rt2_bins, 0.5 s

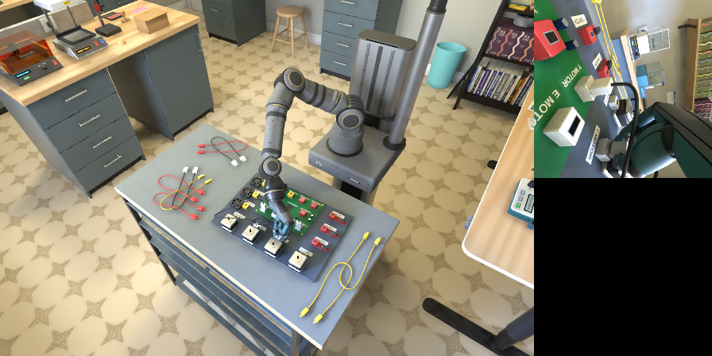R 579 59 894, 54 7 -84, 20 96 21, 2, tips 5 31 103, 14 53 106, 5 38 52. Base. Camera 1006 405 1758, -51 -45 -73, -62 78 -5

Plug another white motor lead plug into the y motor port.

0 128 127 125 133 127 129 255 128 128 128 128 128 128 128 128 128 128 128 128
